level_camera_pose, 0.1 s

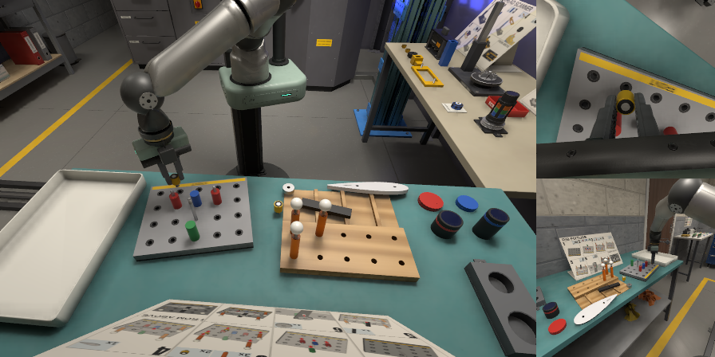R -243 459 475, 0 100 0, 84 0 54, 20. Base. Camera 538, -1 70 71, 100 1 0
R439615369500600500584500554020 B500500500

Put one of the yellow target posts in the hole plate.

R440618369500600500584500554000
